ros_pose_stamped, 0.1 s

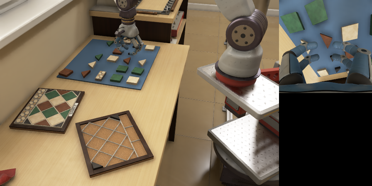R 586 -426 58, 0 1 -100, 49 -87 -1, 34, tips 19 -25 131, 18 25 131, -18 25 131, -18 -25 131. Base. Camera 1085 645 670, -37 -72 -59, -89 46 0
pose: {position: {x: 0.5861, y: -0.4259, z: 0.0577}, orientation: {x: -0.967, y: -0.255, z: 0.001, w: 0.004}}
gripper: {position: 0.0344}
thumb: {thumb_x: 0.0187, thumb_y: -0.0255, thumb_z: 0.1309}
index: {index_x: 0.0184, index_y: 0.0249, index_z: 0.1308}
middle: {middle_x: -0.0184, middle_y: 0.0249, middle_z: 0.1309}
ring: {ring_x: -0.0184, ring_y: -0.0250, ring_z: 0.1306}
base: {forward: 0.0000, left: 0.0000, turn_left: 0.000}

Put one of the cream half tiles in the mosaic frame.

pose: {position: {x: 0.5599, y: -0.4676, z: 0.0527}, orientation: {x: -0.988, y: -0.152, z: 0.003, w: 0.001}}
gripper: {position: 0.0340}
thumb: {thumb_x: 0.0187, thumb_y: -0.0252, thumb_z: 0.1314}
index: {index_x: 0.0184, index_y: 0.0247, index_z: 0.1307}
middle: {middle_x: -0.0184, middle_y: 0.0249, middle_z: 0.1308}
ring: {ring_x: -0.0184, ring_y: -0.0251, ring_z: 0.1305}
base: {forward: 0.0000, left: -0.0001, turn_left: 0.000}
